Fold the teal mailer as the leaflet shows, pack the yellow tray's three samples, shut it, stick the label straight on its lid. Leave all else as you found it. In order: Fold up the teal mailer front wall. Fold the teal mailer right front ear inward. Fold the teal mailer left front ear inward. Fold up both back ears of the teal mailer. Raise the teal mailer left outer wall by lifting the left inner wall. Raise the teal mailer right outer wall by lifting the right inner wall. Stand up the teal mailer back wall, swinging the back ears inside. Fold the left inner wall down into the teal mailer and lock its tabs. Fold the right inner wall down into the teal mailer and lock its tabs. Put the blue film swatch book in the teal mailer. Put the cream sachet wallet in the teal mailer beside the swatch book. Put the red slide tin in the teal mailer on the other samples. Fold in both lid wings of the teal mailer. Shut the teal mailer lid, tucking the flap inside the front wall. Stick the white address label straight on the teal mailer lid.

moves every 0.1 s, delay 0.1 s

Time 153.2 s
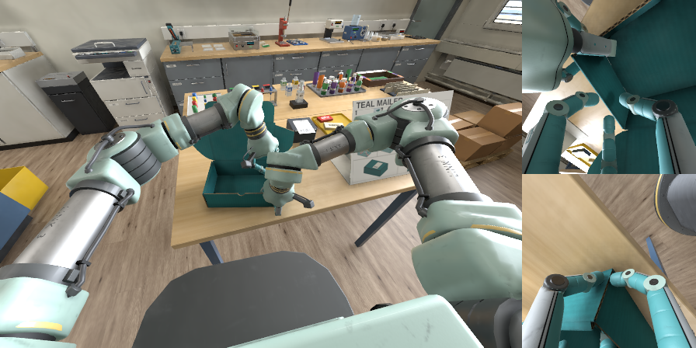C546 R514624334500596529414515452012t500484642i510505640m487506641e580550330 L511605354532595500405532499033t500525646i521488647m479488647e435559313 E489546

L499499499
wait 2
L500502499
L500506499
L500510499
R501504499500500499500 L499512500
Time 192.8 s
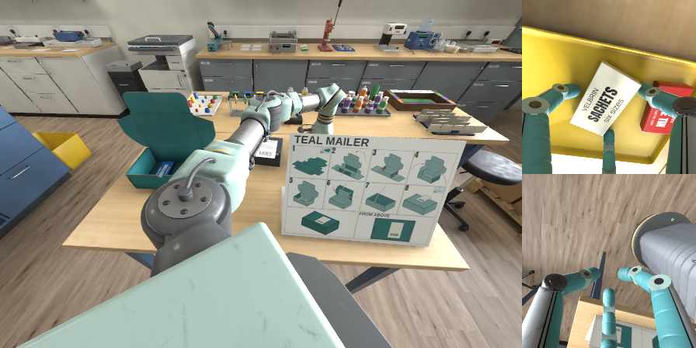C546 R624590228502600500404502527030t500477647i520512647m480512647e614528157 L563625404500600500439500580090t500553646i545474646m454474647e503561365 E560546

Lt500488500i490506500m510506500
Lt500488500i490506500m510506500
Lt500488500i490506500m510506500
Lt500499500i497502500m502500500
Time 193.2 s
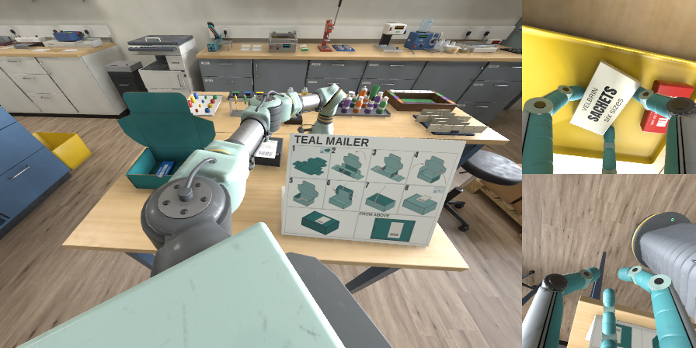C546 R624590228502600500404502527030t500477647i520512647m480512647e614528157 L563625404500600500440500580072t500542647i540477647m462479647e503561365 E560546

Lt500498500i492505499m505501499
Lt500496499i488507498m509503498
Lm509502498
Lt500492498i487508497m510503498
Li487508498
Lm509502499
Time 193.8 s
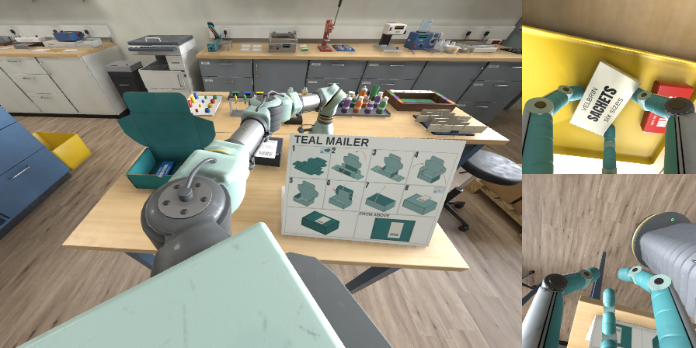C546 R624590228502600500404502527030t500477647i520512647m480512647e614528157 L563625404500600500439500580068t500540646i539477647m464481646e503561365 E560546

Lm509501499
L499498499t500494499
L499493499m509500499
L499486499
L499472499
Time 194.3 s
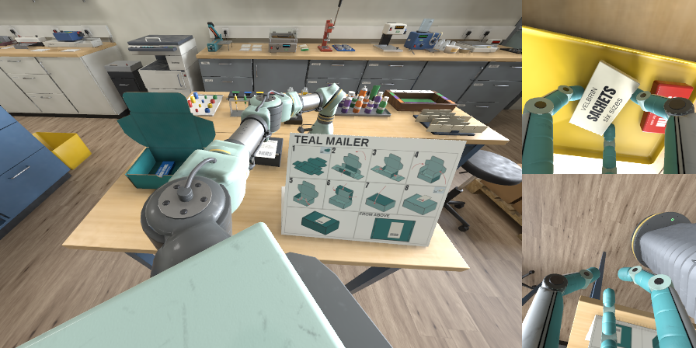C546 R624590228502600500404502527030t500477647i520512647m480512647e614528157 L563624404500600500439500580067t500539646i540477647m465481646e503560365 E560546

L499462498
L499466498
L499478498i487509497m508499498
hold
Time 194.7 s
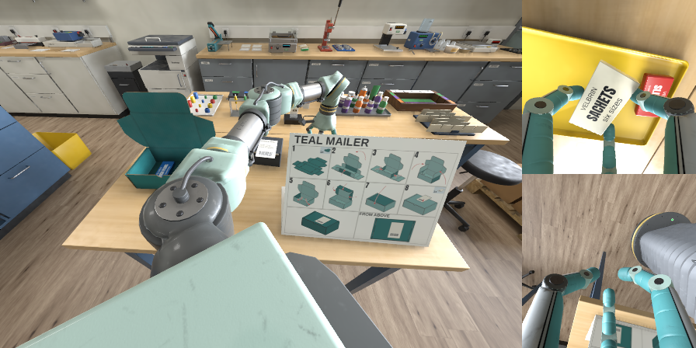C546 R624590228502600500404502527030t500477647i520512647m480512647e614528157 L563614404500600500440500580067t500539646i540477647m466480646e502555366 E560546

hold
Lt500494499i486508497m507505498
hold
L493489497500496500500
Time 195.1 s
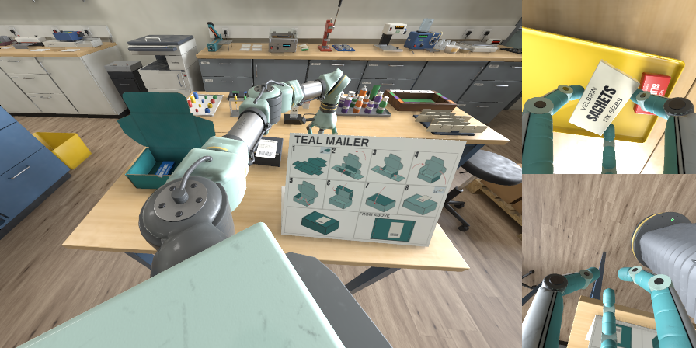C546 R624590228502600500404502527030t500477647i520512647m480512647e614528157 L563614404500600500439500580066t500539646i540477647m466483645e502555366 E560546

L481472493500489500500i487508498m508501499
L466460488500481500500
L454459480500477500500
L445468474500475500500
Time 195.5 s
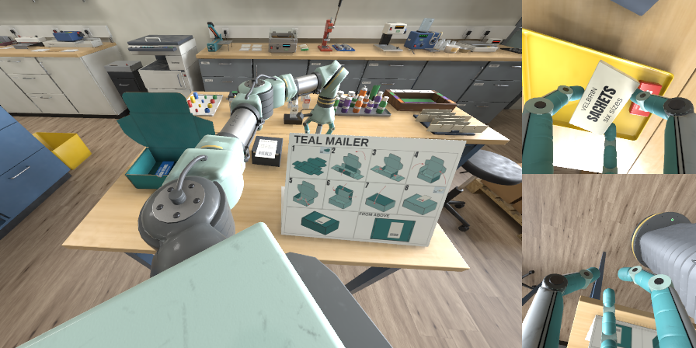C546 R624590228502600500404502527030t500477647i520512647m480512647e614528157 L555605401500600500428500569066t500539646i540477647m466483646e492551368 E560546

L439480470500475500500i487509498m508499499
L436490470499475500500
L435495470499475500500
L435497470499475500500
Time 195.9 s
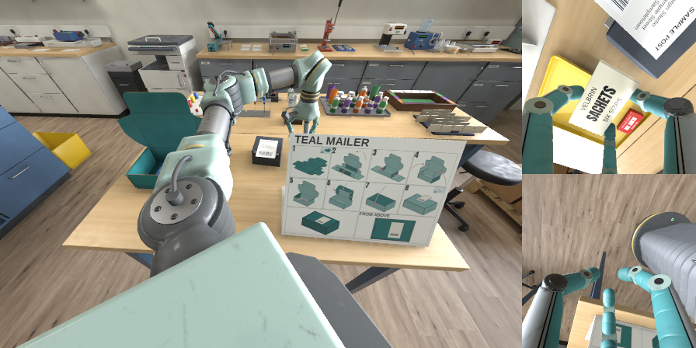C546 R624590228502600500404502527030t500477647i520512647m480512647e615528157 L536600392501600501412500547066t500539646i540477647m467482646e469551369 E560546

L435497471499475501500i487510497
L434497471499475501500
L434498472499474501500
L434498472500474500500i486507498m506502499
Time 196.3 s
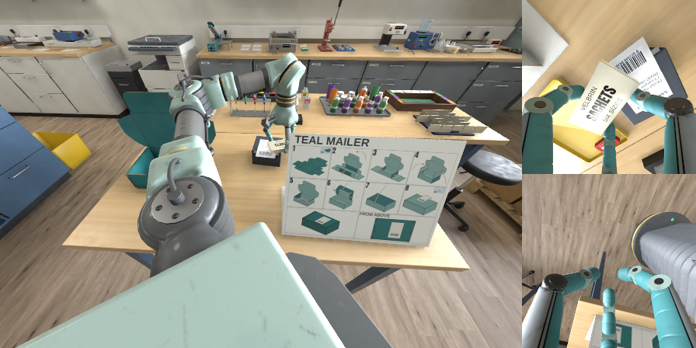C546 R624590228502600500404502527030t500477647i520512647m480512647e615528157 L515600384500600500402500521066t500539646i541478647m467482646e448553364 E560546

L434498472500475500500
L434498473500475500500
Re501501502 L434498474499475500500e443507465
L433499476499475500500e445509462
